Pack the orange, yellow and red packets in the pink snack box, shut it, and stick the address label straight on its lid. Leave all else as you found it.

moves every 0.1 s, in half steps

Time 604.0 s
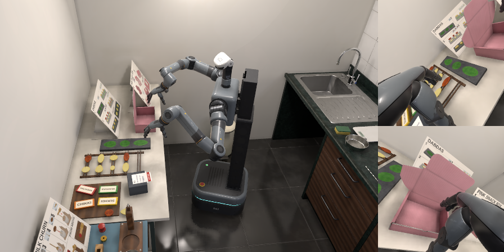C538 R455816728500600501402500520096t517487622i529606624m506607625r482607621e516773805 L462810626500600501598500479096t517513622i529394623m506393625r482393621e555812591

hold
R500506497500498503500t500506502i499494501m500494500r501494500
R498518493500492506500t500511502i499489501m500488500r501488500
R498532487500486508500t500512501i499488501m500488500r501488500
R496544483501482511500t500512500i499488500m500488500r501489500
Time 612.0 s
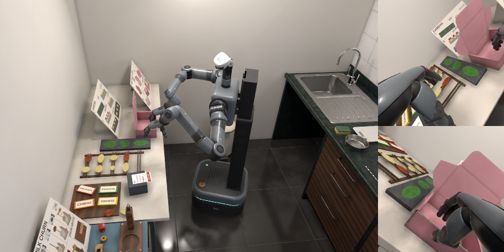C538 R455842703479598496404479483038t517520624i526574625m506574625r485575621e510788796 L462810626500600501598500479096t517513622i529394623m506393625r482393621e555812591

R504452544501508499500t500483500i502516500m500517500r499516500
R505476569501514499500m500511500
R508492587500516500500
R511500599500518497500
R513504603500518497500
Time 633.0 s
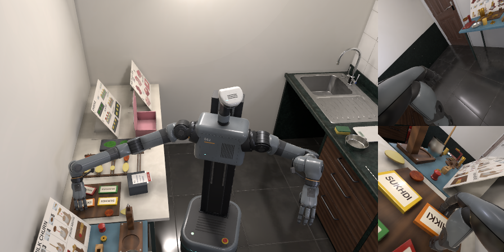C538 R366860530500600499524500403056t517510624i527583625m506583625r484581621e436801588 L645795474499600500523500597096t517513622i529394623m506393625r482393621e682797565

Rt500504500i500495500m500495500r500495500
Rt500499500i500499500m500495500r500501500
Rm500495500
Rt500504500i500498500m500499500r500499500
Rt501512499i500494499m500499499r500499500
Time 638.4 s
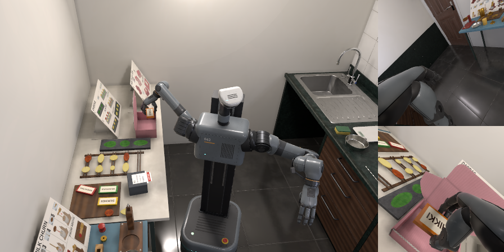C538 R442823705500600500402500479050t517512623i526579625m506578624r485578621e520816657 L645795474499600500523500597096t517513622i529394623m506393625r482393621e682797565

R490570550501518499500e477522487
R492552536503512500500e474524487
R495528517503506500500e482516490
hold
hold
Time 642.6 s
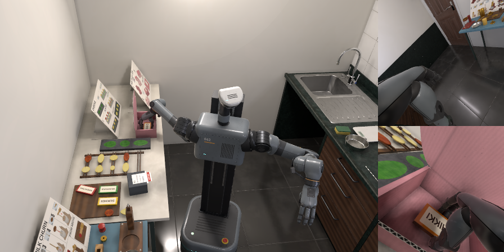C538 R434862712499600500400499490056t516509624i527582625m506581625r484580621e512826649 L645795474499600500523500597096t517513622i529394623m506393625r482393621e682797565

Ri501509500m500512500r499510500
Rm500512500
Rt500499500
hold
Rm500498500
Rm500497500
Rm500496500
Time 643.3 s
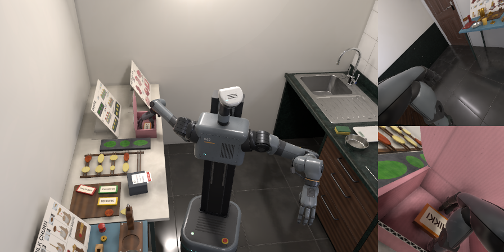C538 R434862712500600500400499490073t516503624i528590625m506594625r484590621e512826649 L645795474499600500523500597096t517513622i529394623m506393625r482393621e682797565

R500492500m500497500
R500474500m500497500
R501450501m500499500
R503426500
R504414496m500501500
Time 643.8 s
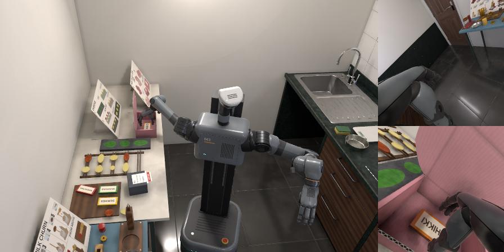C538 R434852712500600500401500490071t516503624i528590625m506590625r484590621e513824652 L645795474499600500523500597096t517513622i529394623m506393625r482393621e682797565

R506418484500498500500
R511428470500492500500
R514438451499486499500
R518448432499484499500e518510486
R521460414500480500500e520520475
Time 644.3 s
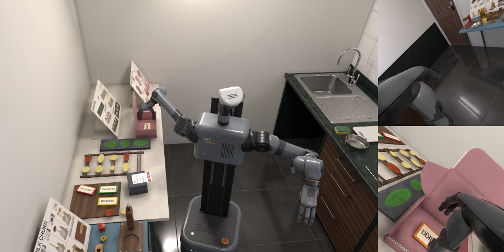C538 R438833702500600501402500482071t516503624i528590625m506590625r484590621e517822652 L645795474499600500523500597096t517513622i529394623m506393625r482393621e682797565

R520468403499476501500e505534464
R521472398497474500500e481544456
R514476400497474497500e475540459
R503482404497476497500e477530466
R489488407499476499500e479522473
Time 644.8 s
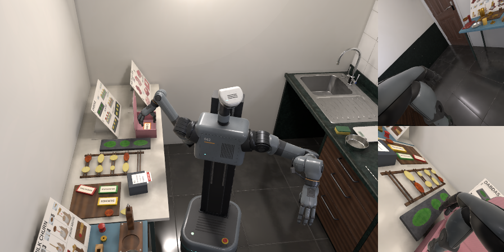C538 R442825675499600501408500460071t516503624i528590625m506591625r484590621e515832642 L645795474499600500523500597096t517513622i529394623m506393625r482393621e682797565

R474494412499476499500e488512486
R456500417499476499500e497498503
R440508420499478499500e505484521
R431514422497478500500e496482526
R426518423499480501500e470494516
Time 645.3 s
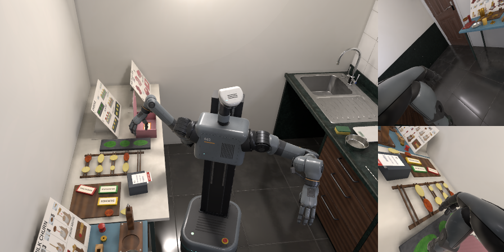C538 R430826652501600500419501441071t516503624i528590625m506591625r484590621e513831643 L645795474499600500523500597096t517513622i529394623m506393625r482393621e682797565

R421518424499480501500e455496514
R419518422499478501500e453488520
R422518425499478501500e447490511
R425518425499480501500
R431516422500480503500
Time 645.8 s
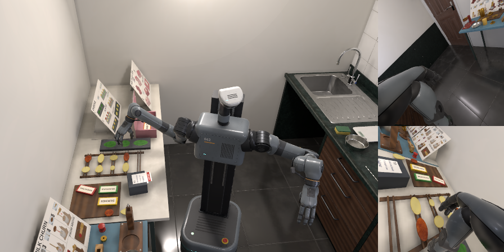C538 R412830633501600500431501427071t516503624i528590625m506591625r484590621e499829646 L645795474499600500523500597096t517513622i529394623m506393625r482393621e682797565

R437514417500478503500
R450512412499478501500
R464508408499478501500
R479506403500476500500
R493504397501476501500
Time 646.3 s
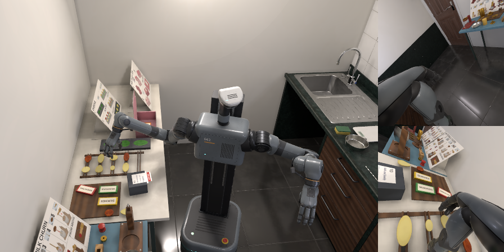C538 R398834606501600500450501413071t516503624i528590625m506591625r484590621e484828642 L645795474499600500523500597096t517513622i529394623m506393625r482393621e682797565

R503502395499476501500
R507500393499476501500e467508468
R511500392500476500500e464508465
R511500392500474500500e461504465
R511500392499474501500
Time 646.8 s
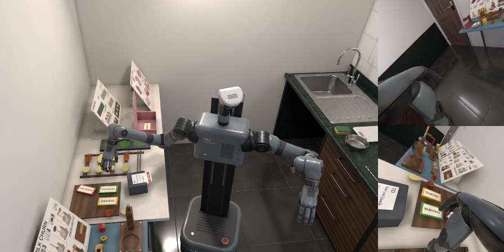C538 R401834580500600501469501405071t516503624i528590625m506591625r484590621e474830634 L645795474499600500523500597096t517513622i529394623m506393625r482393621e682797565

R511500392497476500500
R507504393499476499500
R499512400500476500500
R485524406499476501500
R470540414497476500500
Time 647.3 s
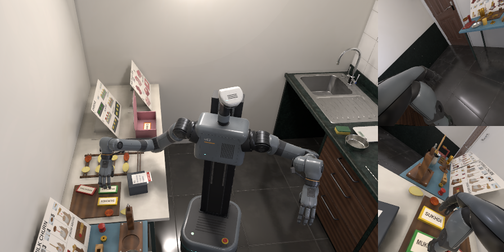C538 R401837549500600501495501400071t516503624i528590625m506591625r484590621e462828622 L645795474499600500523500597096t517513622i529394623m506393625r482393621e682797565

R463546427499480499500
R467540447500486500500
R477526469499490501500
R489510488
R499502499
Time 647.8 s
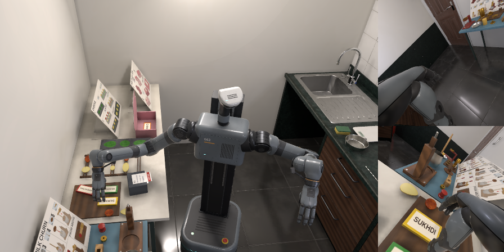C538 R394845536501600501507501400071t516503624i528590625m506591625r484590621e454825612 L645795474499600500523500597096t517513622i529394623m506393625r482393621e682797565

hold
hold
R500510500
R501522499
R501534499
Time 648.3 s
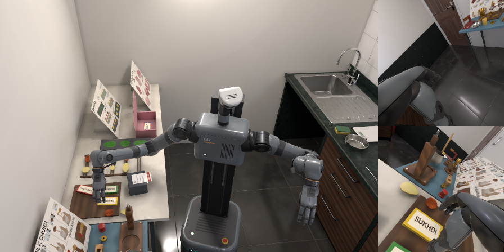C538 R395848536500600501507501400071t516503624i528590625m506591625r484590621e455826612 L645795474499600500523500597096t517513622i529394623m506393625r482393621e682797565

R500542497
R503548497499500501500
R503546497
R501538499
R501526499
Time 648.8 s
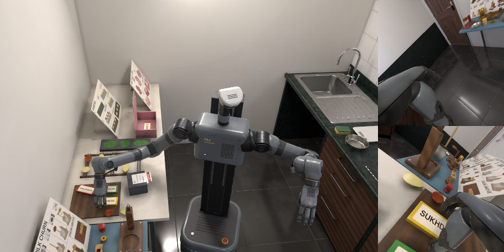C538 R395859535500600500507500400071t516503624i528590625m506591625r484590621e458829612 L645795474499600500523500597096t517513622i529394623m506393625r482393621e682797565

R501512499
R500504500
hold
hold
Rt500504500i500496500m500495501r500495500
hold
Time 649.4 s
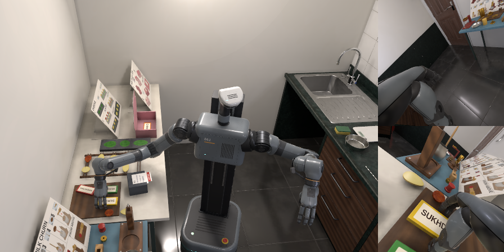C538 R395860534499600499507499400069t516504624i527590625m506590624r484589621e459829612 L645795474499600500523500597096t517513622i529394623m506393625r482393621e682797565

Rt500504500i500496500m500495500
Rt500504500i500496500m500495500r500495500
Rt500504500i500496500m500495500r500495500
Rt500504500i500496500m500495500r500495500
Rt500504500i500495500m500495500r500495500
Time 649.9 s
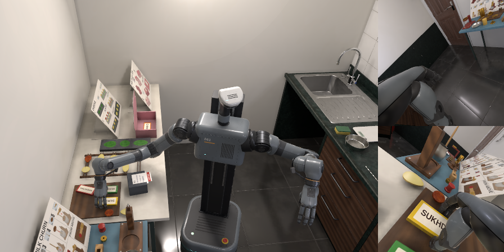C538 R395860534499600499507499400057t516510624i527583625m506584624r484581621e459829612 L645795474499600500523500597096t517513622i529394623m506393625r482393621e682797565

Rt500504500m500495500r500495500
Rt500499500i500495500m500495500r500499500
Ri500495500m500495500
Rm500495500r500501500
Ri500495500m500501500
Ri500495500m500501500
Ri499494500
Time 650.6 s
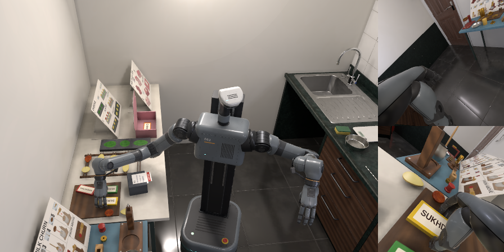C538 R395860534500600499507499400054t516508624i526578625m506579625r484580621e459829612 L645795474499600500523500597096t517513622i529394623m506393625r482393621e682797565

Rt500503500i500498500m500499500r500499500
Rt501510500i500495499m500497500
Rt501516499i499492498m500496499r500498499
Rt501517498i499490498m500495499r500497499
Rt501517498i499489499m500494499
Rr500498500
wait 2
R500490500
R500474503
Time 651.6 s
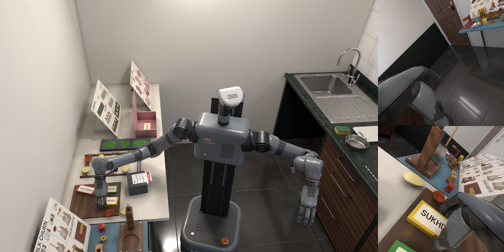C538 R395860534500600500507500400050t517511624i526577625m506578625r485578621e458829612 L645795474499600500523500597096t517513622i529394623m506393625r482393621e682797565

R502454504500502500500
R505440510501504499500
R513436528503508500500e504496517
R524440548501512501500
R529448569500518500500
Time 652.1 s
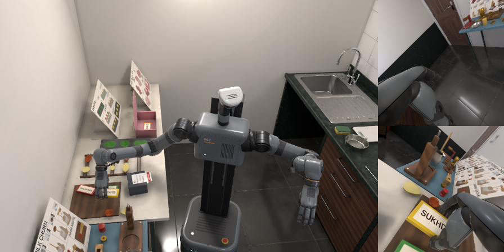C538 R398845541499600500501500400050t516511624i526577625m506578625r485578621e459828617 L645795473499600500523500597096t517513622i529394623m506393625r482393621e682797565

R531456582500520497500
R523466591501522499500
R512476597501524499500
R501488600500524500500
R493496604500522500500
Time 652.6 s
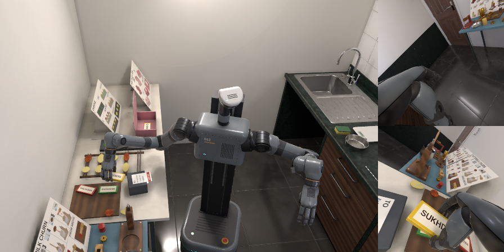C538 R402837565499600500480500402050t516511624i526577625m506578625r485578621e471830631 L645795474499600500523500597096t517513622i529394623m506393625r482393621e682797565

R489498605501522499500
R489500605501524499500e537500528
R489500605501524499500e535500524
R490498607500524500500
R492498605501524501500
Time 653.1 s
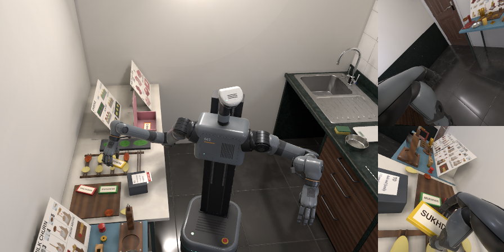C538 R399837591500600500461500408050t516511624i526577625m506578625r485578621e482829639 L645795474499600500523500597096t517513622i529394623m506393625r482393621e682797565

R494496602501522499500
R500488599501522499500
R507480595501522501500
R519470587501522501500
R530462581500520500500
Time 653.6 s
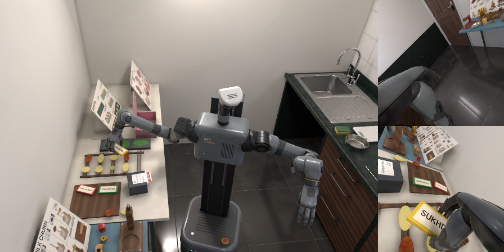C538 R400833621500600500440500420050t516511624i526577625m506578625r485578621e490827646 L645795474499600500523500597096t517513622i529394623m506393625r482393621e682797566

R537454576500520500500
R544446571500518500500
R551440569501518499500e543470539
R553438567501518499500e546464541
R555438568500518500500
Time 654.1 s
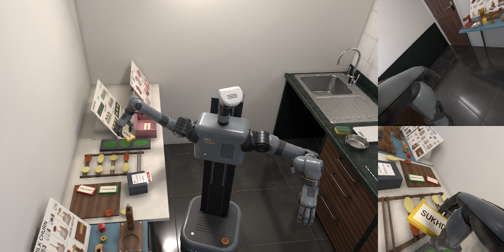C538 R412818641500600501427500432050t516511624i526577625m506578625r485578621e500820655 L645795474499600500523500597096t517513622i529394623m506393625r482393621e682797565

R555442568499518499500
R555452568499520499500
R555464568500520500500
R558480571501518499500
R561494573500518500500e535504494
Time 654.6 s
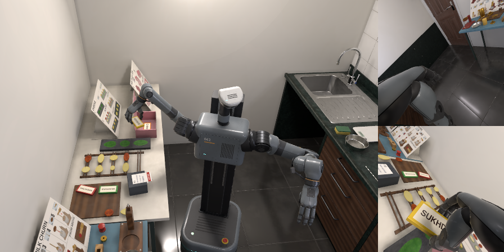C538 R427807660500600501416500446050t516511624i526577625m506578625r485578621e511816659 L645795474499600500523500597096t517513622i529394623m506393625r482393621e682797565

R561512576500520500500e534514483
R558526576499520499500e540512482
R548536578500518497500
R538542580501518499500
R526544582501520499500
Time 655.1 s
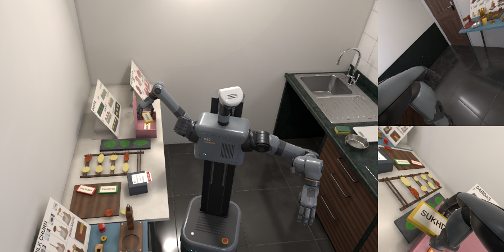C538 R441814682500600500407500463050t516511624i526577625m506578625r485578621e521818655 L645795474499600500523500597096t517513622i529394623m506393625r482393621e682797565

R514548583500522500500
R500552584501522501500
R490556585503520500500
R484558587501520499500e471500509
R482556583501520499500e459504506
